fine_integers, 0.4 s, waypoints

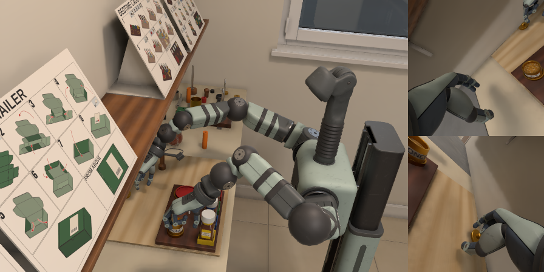R 646 -2 60, 8 10 -99, 58 80 13, 23, tips 13 15 104, 13 63 105, 6 36 63, -8 34 55. L 452 300 181, 0 1 -100, -99 -16 0, 54, tips 13 -6 104, 20 -73 105, 5 -72 106, -8 -34 55. Base. Camera 321 1165 977, 9 -86 -51, -99 -14 6
64576,-226,6037,9506,29397,1932,2280,1255,1454,10435,1265,6345,10515,586,3644,6250,-817,3402,5499,45216,30014,18056,-23846,20372,62,5387,1292,-594,10446,2009,-7259,10529,531,-7222,10553,-840,-3368,5527,0,0,0

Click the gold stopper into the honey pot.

70883,690,5868,11537,28300,2680,2321,1263,1409,10442,1268,6356,10503,469,3641,6237,-815,3379,5472,45238,30020,18042,-23846,20376,66,5429,1300,-603,10448,2007,-7279,10529,515,-7164,10553,-838,-3388,5476,14,-8,4
